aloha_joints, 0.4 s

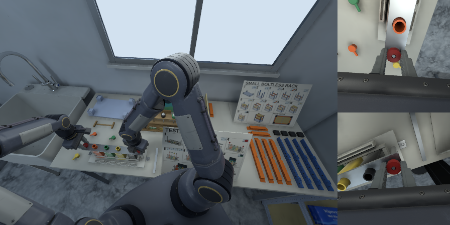R joints -35 46 -2 116 -28 33 107, 345 0 130, 0 1 -100, -74 -68 0, 25. L joints 19 43 18 94 -43 51 -93, 499 262 131, 0 0 -100, -90 44 0, 25. Torso joints 592. Base. Head -25 52. Camera 40 -30 799, 56 -26 -79, -42 -91 0
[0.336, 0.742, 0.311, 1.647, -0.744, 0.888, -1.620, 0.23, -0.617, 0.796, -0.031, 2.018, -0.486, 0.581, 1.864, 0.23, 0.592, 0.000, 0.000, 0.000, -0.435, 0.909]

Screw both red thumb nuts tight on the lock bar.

[0.477, 0.787, 0.517, 1.647, -0.905, 0.971, -2.508, 0.14, -0.792, 0.819, -0.253, 2.011, -0.196, 0.542, 2.572, 0.14, 0.593, 0.000, 0.000, 0.000, -0.433, 0.909]
